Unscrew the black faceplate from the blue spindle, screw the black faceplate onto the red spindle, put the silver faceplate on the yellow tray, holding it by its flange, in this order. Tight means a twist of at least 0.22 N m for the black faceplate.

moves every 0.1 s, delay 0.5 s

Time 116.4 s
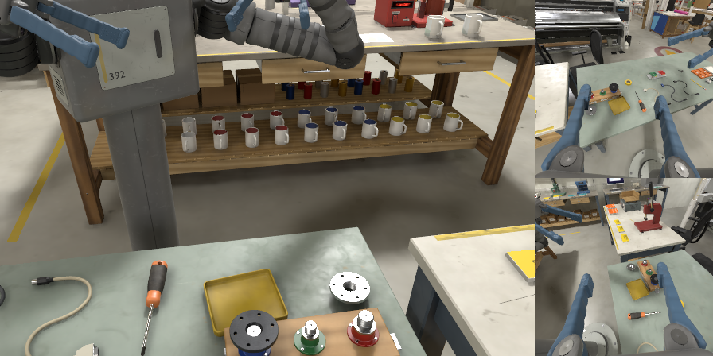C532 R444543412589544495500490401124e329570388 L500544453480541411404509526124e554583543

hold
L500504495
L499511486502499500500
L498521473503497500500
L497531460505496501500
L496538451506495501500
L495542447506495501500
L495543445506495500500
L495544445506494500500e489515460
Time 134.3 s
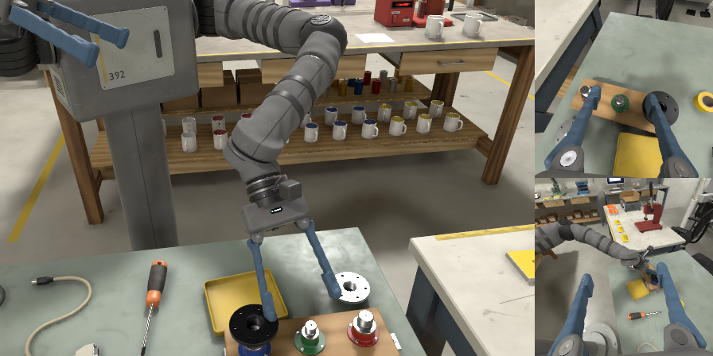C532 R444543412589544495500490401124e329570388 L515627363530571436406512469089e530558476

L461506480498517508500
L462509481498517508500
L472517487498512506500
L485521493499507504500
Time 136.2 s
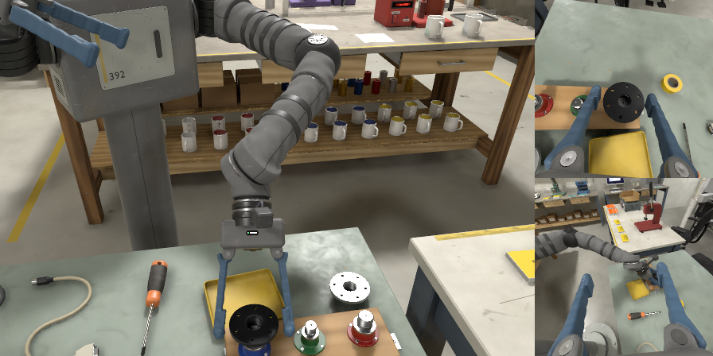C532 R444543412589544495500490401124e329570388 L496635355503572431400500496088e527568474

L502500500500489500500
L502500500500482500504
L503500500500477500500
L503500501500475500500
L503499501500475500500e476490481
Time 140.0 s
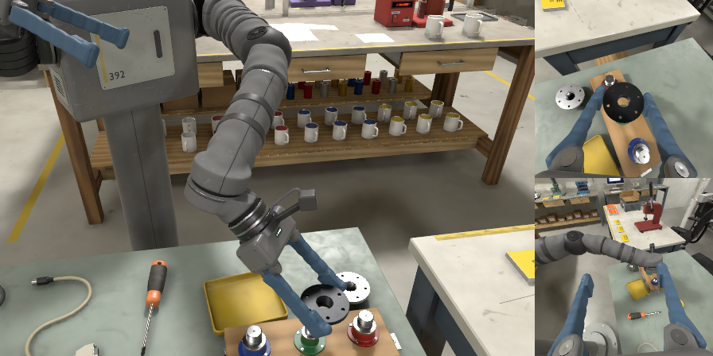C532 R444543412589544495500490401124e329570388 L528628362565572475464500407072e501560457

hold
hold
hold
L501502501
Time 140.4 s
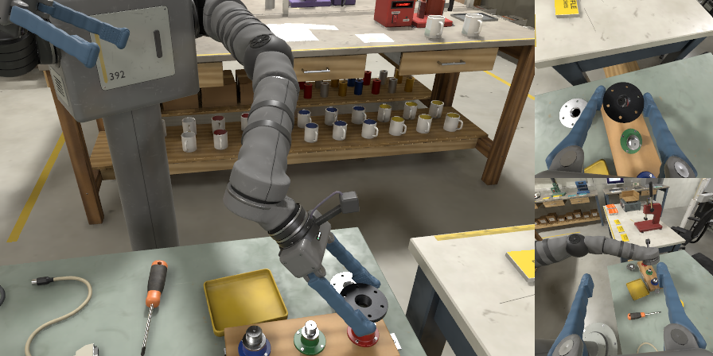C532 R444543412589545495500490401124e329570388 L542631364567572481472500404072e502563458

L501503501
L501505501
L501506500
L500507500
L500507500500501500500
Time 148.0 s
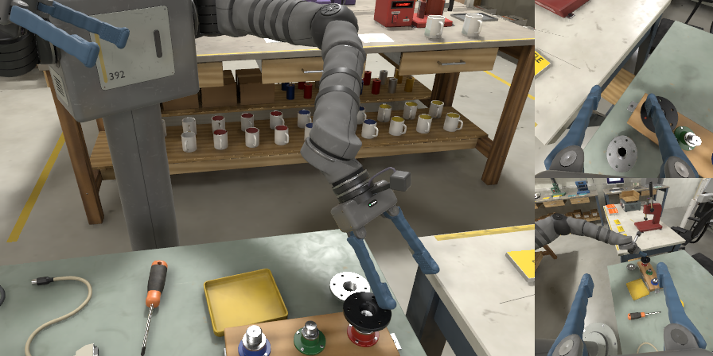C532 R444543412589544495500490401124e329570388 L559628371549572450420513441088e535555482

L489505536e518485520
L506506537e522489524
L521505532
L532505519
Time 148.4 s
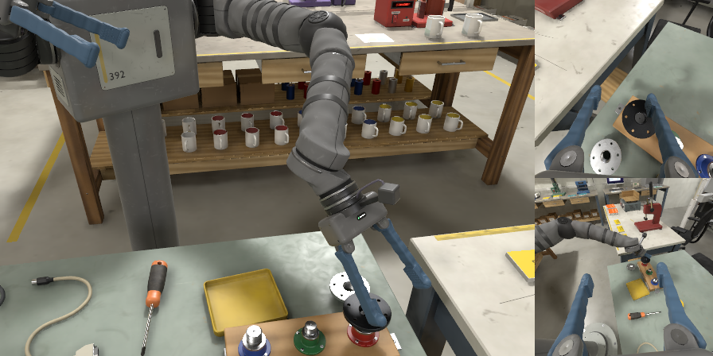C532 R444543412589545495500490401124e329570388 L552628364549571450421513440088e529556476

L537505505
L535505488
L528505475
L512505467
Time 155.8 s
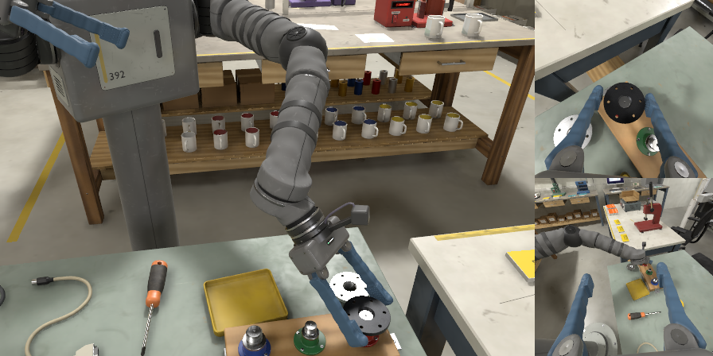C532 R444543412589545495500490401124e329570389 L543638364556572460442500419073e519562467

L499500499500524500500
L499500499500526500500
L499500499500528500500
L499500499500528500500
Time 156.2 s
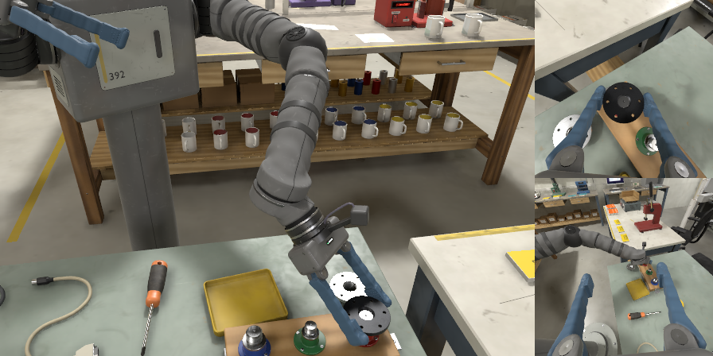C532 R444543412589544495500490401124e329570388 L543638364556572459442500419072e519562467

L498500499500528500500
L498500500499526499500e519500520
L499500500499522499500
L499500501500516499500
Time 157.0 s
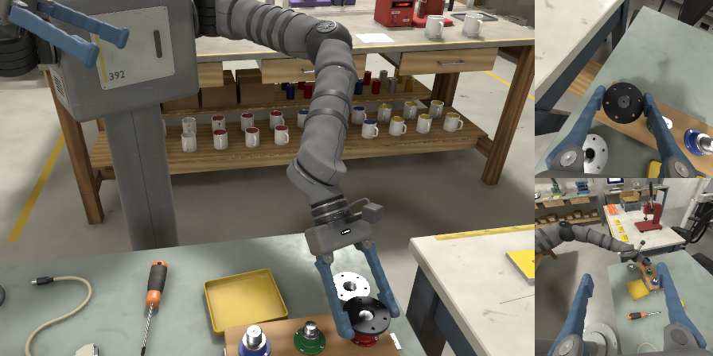C532 R444543412589544495500490401124e329570388 L542639363529572437410500457073e534562481

hold
hold
L501500500500501500525
hold
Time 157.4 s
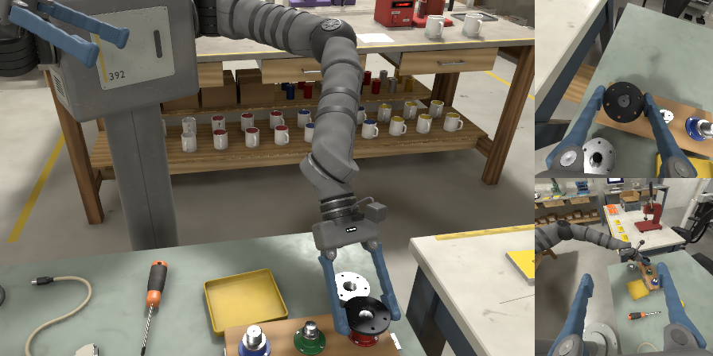C532 R444543412589544495500490401124e329570388 L541639363521572434405500469073e536561483

hold
hold
L500500501500501500500
hold
L500495500
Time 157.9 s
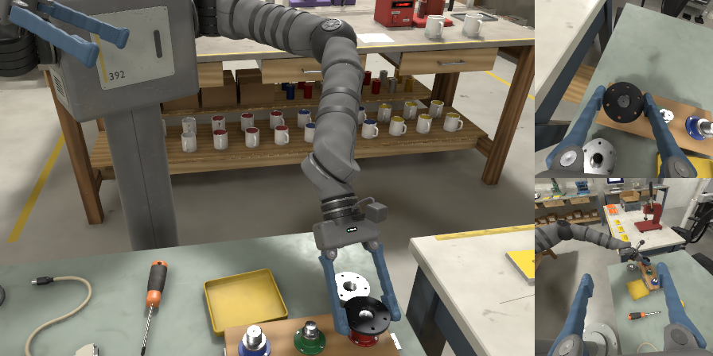C532 R444543412589544495500490401124e329570388 L541639363521572434405500470073e536562483

L500487500
L500478500
L500471500
L499474509499501500500
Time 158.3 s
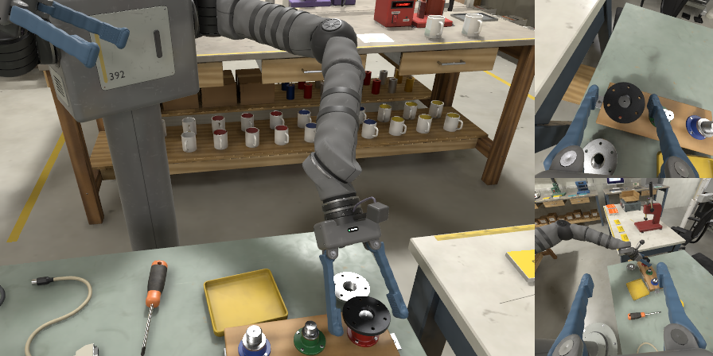C532 R444543412589544495500490401124e329570388 L542639363520572434404500470097e537562483

L499483524498503500500
L498497543497506499500
L498508558496509499500
L496517566495510499500e536511566
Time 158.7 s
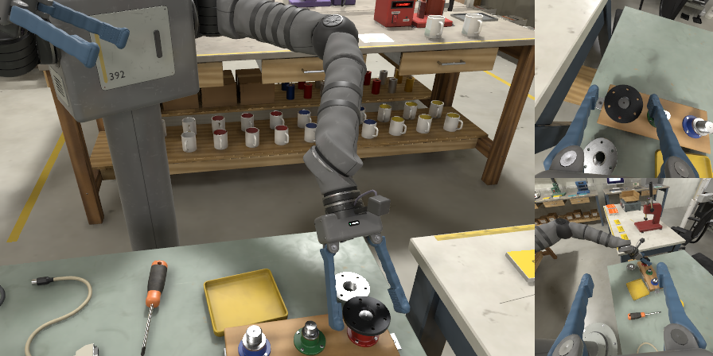C532 R444543412589544495500490401124e329570388 L542634363520572433404500471097e537560484

L495523569494511500500e533518570
L495525561494510500500
L496523545496508500500
L497518528497506500500
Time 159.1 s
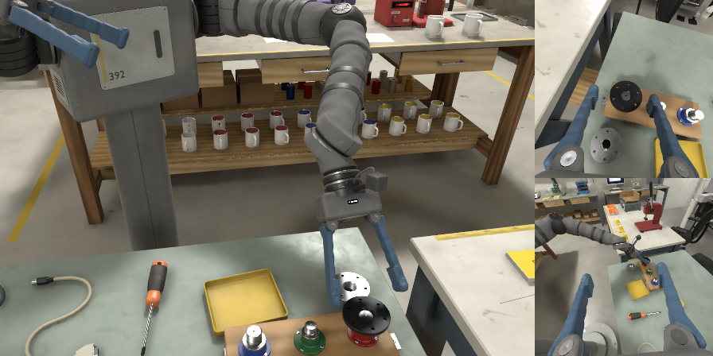C532 R444543412589544495500490401124e329570389 L541630371518570431403500474097e542556491

L498512514
L499508507
hold
hold
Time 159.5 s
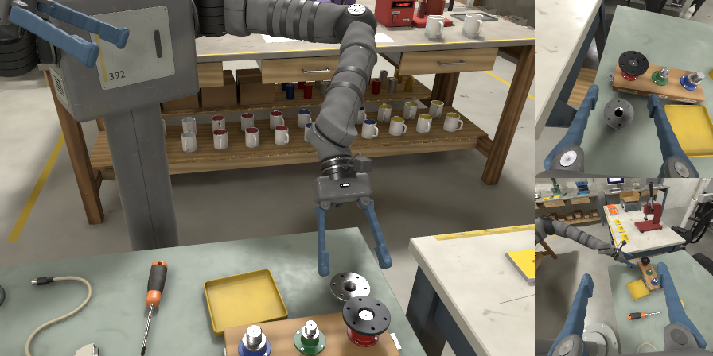C532 R444543412589544495500490401124e329570389 L540636391512566426401500485097e553560512

hold
hold
L502507493
L503514487
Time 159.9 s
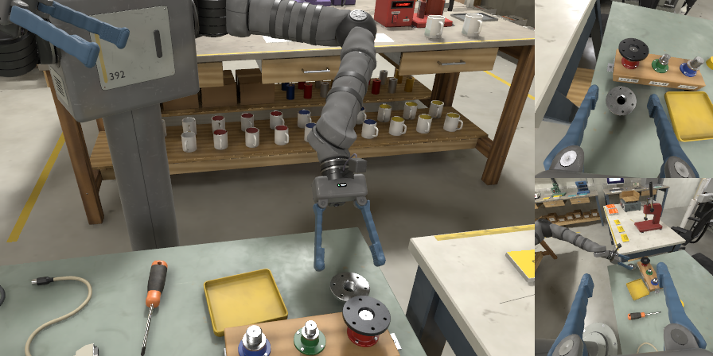C532 R444543412589544495500490401124e329570389 L539640396509564424401500489097e555564519

L502525484
L502531486e492520484
L501529492
L501522496
L500514499
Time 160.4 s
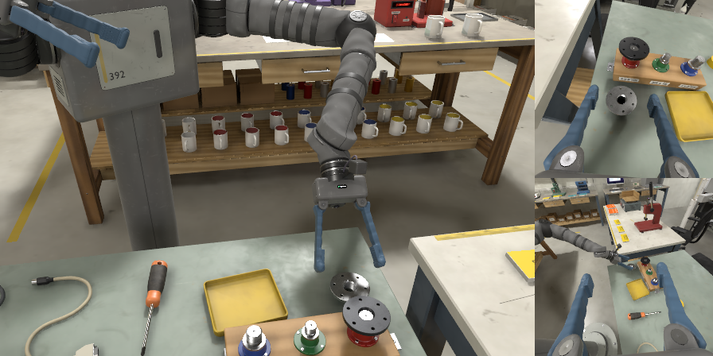C532 R444543412589544495500490401124e329570388 L540641395509564424401500489097e555565519

L500508500
L500504500
hold
L500501500
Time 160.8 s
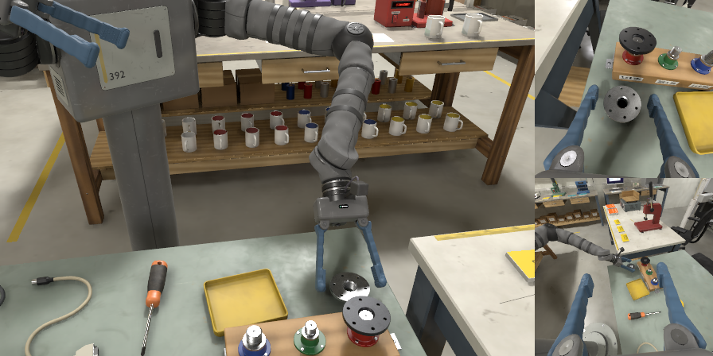C532 R444543412589545495500490401124e329570388 L540650391508564424401500489097e552570514

hold
hold
L500500500500500500468
hold
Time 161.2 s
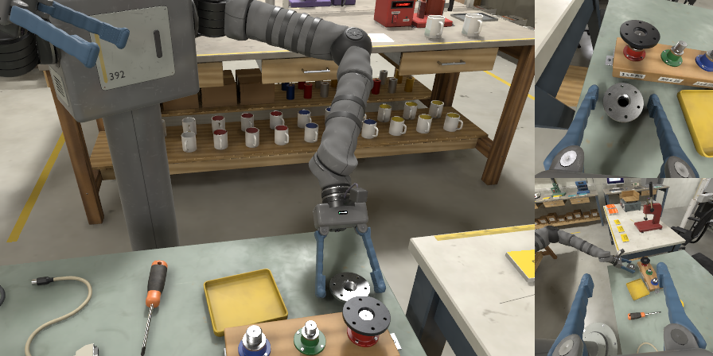C532 R444543412589544495500490401124e329570388 L540653391508564424401500489097e552573514

hold
hold
hold
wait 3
L500496500
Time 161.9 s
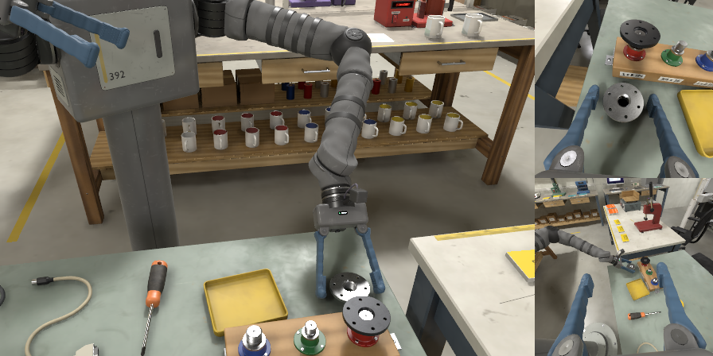C532 R444543412589544495500490401124e329570388 L540653391508564424401500489086e552573514

L500489500
L494482499500502500500
L484478498500505500500
L469477497500509500500e501479494
L454479496500513500500e499479489
L442481494500516500500e496481484
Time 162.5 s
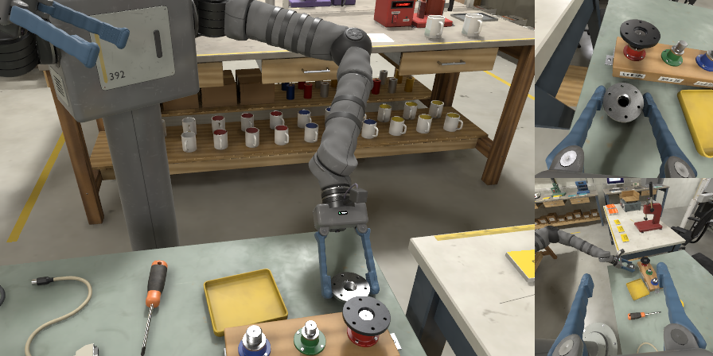C532 R444543412589544495500490401124e329570388 L540653391508564424401500489072e552573514

L436487494500518500500e494485480
L434491494500518500500e492488477
L432495494500518500500e490490475
L432499494500518500500e488493472
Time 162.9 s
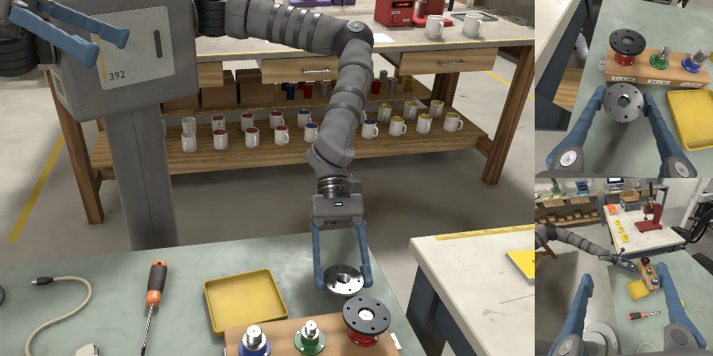C532 R444543412589545495500490401124e329570388 L535646391504564423400500494072e552569513

L432503494500518500500e485495470
L441506496500516500500
L455507497500512501500
L472507499500508501500
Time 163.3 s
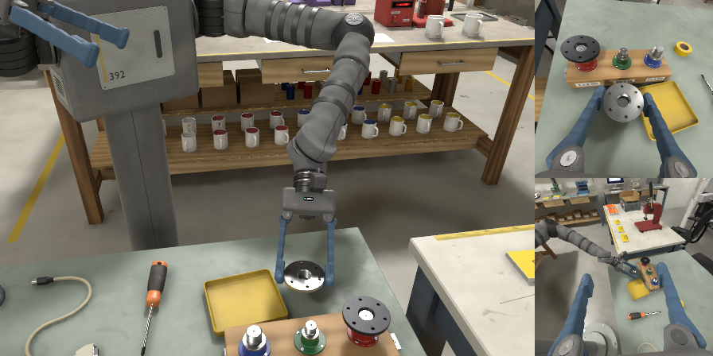C532 R444543412589545495500490401124e329570388 L515642388490564424401500513072e551564508

L485506499500505501500
L493504500500503500500
hold
hold
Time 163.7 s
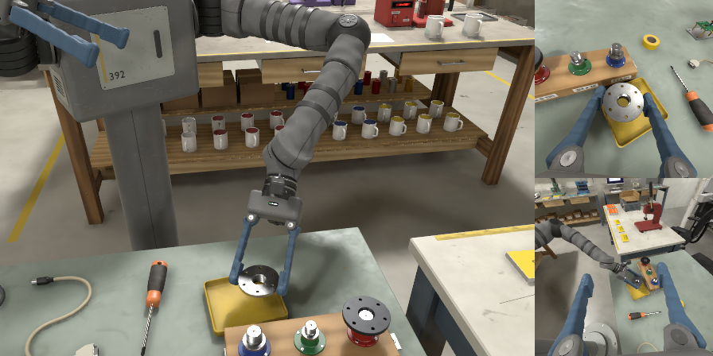C532 R444543412589545495500490401124e329570388 L495643386476564427405500531072e547563499

hold
L500506500
L500512501
L500517501
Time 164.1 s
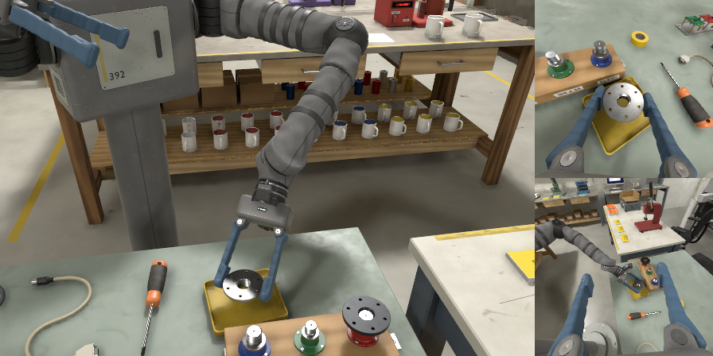C532 R444543412589545495500490401124e329570388 L489645386472564429407500537072e545563496

L500518501e499523504
L500515501
L501510501
L501505500
hold
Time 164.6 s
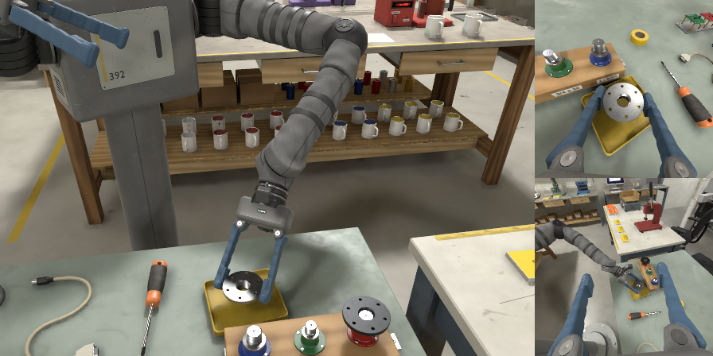C532 R444543412589544495500490401124e329570388 L489647386472564429407500537072e545564495

hold
hold
L500504500500500500513
hold
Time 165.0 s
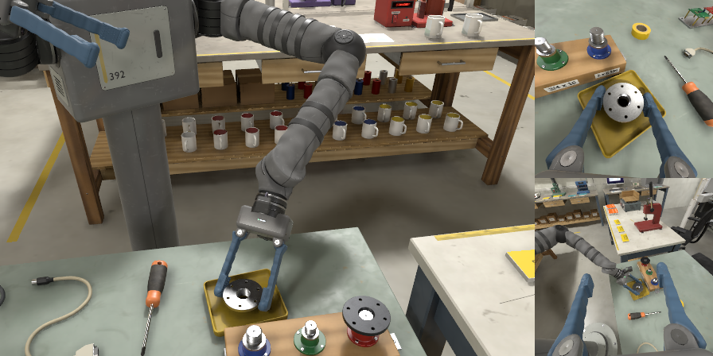C532 R444543412589544495500490401124e329570388 L489652386471564429407500537072e544570496

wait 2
L500502500
hold
L501497501
L501487501
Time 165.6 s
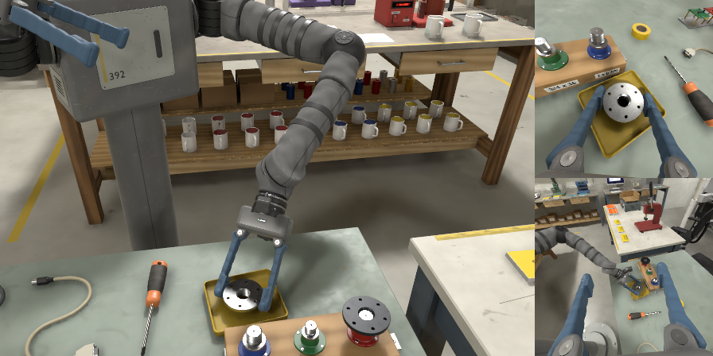C532 R444543412589544495500490401124e329570388 L489652386471564429407500537072e544571496

L501474503
L502460506
L506450513e511455513
L510445523e513448522
L511448528
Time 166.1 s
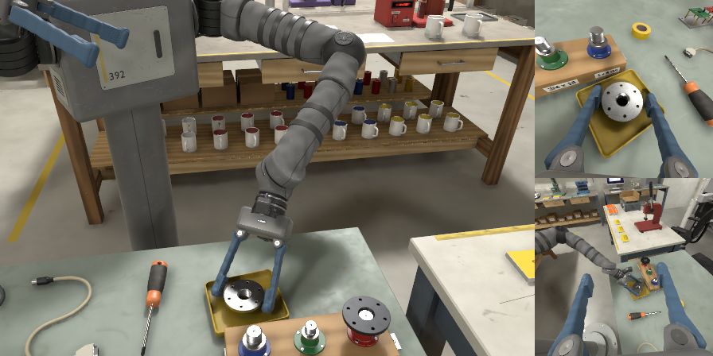C532 R444543412589544495500490401124e329570388 L489652386471564429407500537085e544571496

L511456529
L508469523
L505483514
L502493507
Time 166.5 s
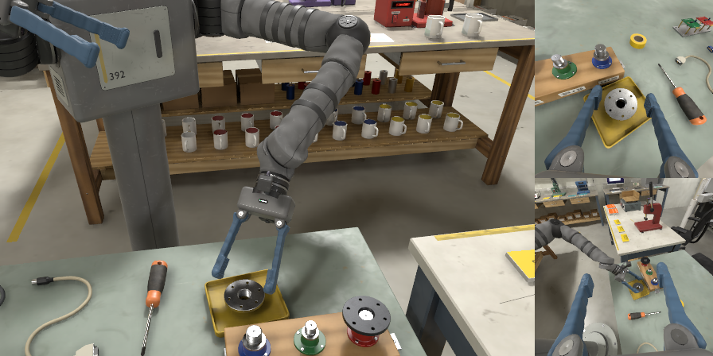C532 R444543412589544495500490401124e329570388 L490640388472564428407500537085e547563498

hold
hold
hold
hold
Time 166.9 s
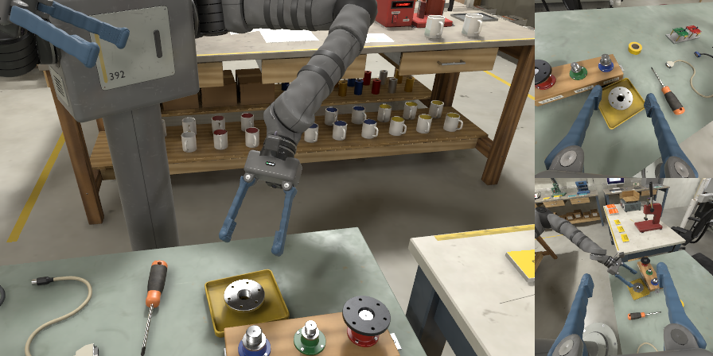C532 R444543412589544495500490401124e329570389 L494626397472564428407500537085e551550507

hold
hold
hold
hold
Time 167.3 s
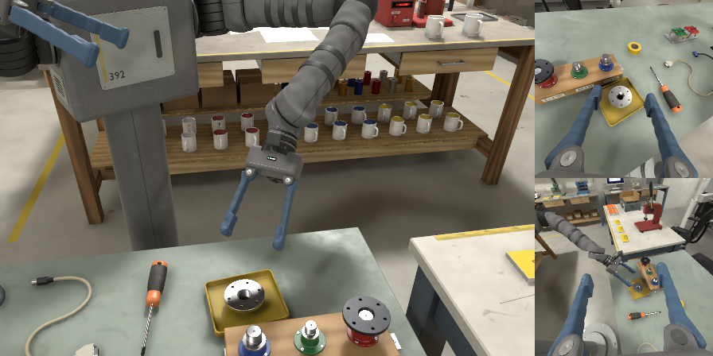C532 R444543412589544495500490401124e329570388 L494625398471564429407500537085e551548509

hold
hold
hold
hold
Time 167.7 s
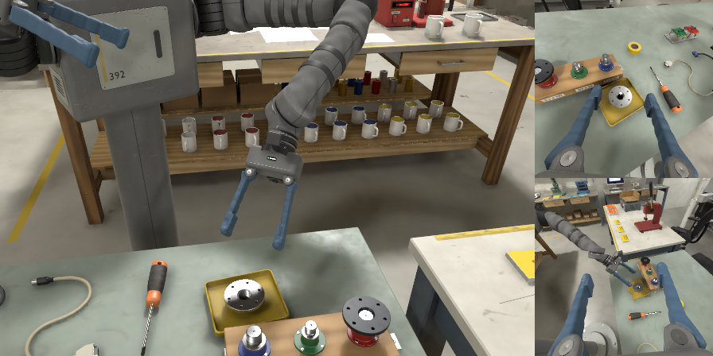C532 R444543412589544495500490401124e329570388 L494625398471564429407500537085e551548509

hold
hold
hold
hold
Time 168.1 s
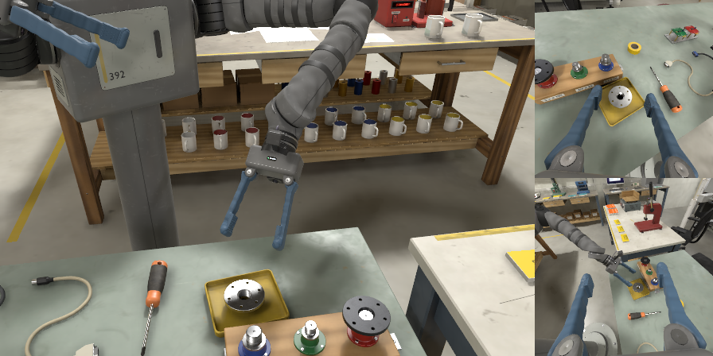C532 R444543412589544495500490401124e329570388 L494625398471564429407500537085e551548509

done
